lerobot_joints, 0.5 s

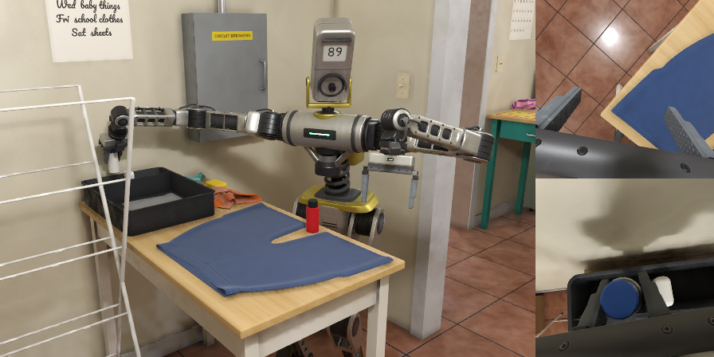R joints 113 83 -107 54 57 -90 77, 307 -777 164, -17 -50 -85, -95 32 0, 37. L joints 95 72 -74 114 89 -98 46, 425 330 203, 26 2 -97, 8 -100 0, 110. Torso joints 360. Base. Camera 1662 676 631, -84 -47 -28, -49 87 -1
{"right_j1.pos": 112.7, "right_j2.pos": 83.0, "right_j3.pos": -106.6, "right_j4.pos": 54.2, "right_j5.pos": 57.2, "right_j6.pos": -90.0, "right_j7.pos": 77.5, "right_grip.pos": 34, "left_j1.pos": 95.3, "left_j2.pos": 71.8, "left_j3.pos": -74.1, "left_j4.pos": 113.5, "left_j5.pos": 88.9, "left_j6.pos": -98.1, "left_j7.pos": 45.8, "left_grip.pos": 100, "t1.pos": 360.1, "forward.pos": 0.0, "left.pos": 0.0, "turn_left.pos": 0.0}

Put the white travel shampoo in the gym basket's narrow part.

{"right_j1.pos": 103.3, "right_j2.pos": 83.4, "right_j3.pos": -109.0, "right_j4.pos": 54.5, "right_j5.pos": 62.7, "right_j6.pos": -81.4, "right_j7.pos": 82.8, "right_grip.pos": 31, "left_j1.pos": 95.3, "left_j2.pos": 71.8, "left_j3.pos": -74.1, "left_j4.pos": 113.5, "left_j5.pos": 88.9, "left_j6.pos": -98.1, "left_j7.pos": 45.8, "left_grip.pos": 100, "t1.pos": 360.2, "forward.pos": 0.1, "left.pos": 0.1, "turn_left.pos": 0.0}
